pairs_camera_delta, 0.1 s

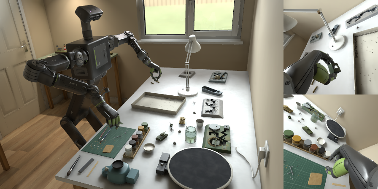R -155 175 1259, 7 91 41, 86 15 -48, 12, tips 15 28 124, 15 66 125, 7 43 74, -10 40 66, -22 39 59. L 118 -144 1921, 7 91 42, -99 12 -11, 28, tips 17 -24 124, 25 -67 126, 7 -67 125, -10 -43 56, -22 -42 51. Base. Camera 1567, -7 -91 -41

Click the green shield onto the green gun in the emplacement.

R: position x=+3 y=-1 z=+1 rotation rx=+0.0 ry=-0.1 rz=+0.2 thumb thumb_x=+0 thumb_y=+0 thumb_z=+0 index index_x=+0 index_y=+0 index_z=+0 middle middle_x=+0 middle_y=+0 middle_z=+0 ring ring_x=+0 ring_y=+0 ring_z=+0 little little_x=+0 little_y=+0 little_z=+0 | L: position x=+3 y=+1 z=+1 rotation rx=+0.0 ry=+0.0 rz=+0.2 grip=-15 thumb thumb_x=+3 thumb_y=-34 thumb_z=-13 index index_x=-4 index_y=+20 index_z=-7 middle middle_x=-2 middle_y=+17 middle_z=-7 ring ring_x=+0 ring_y=+0 ring_z=-1 little little_x=+1 little_y=+1 little_z=+1 | base forward=+12 left=-9 turn_left=-2.2
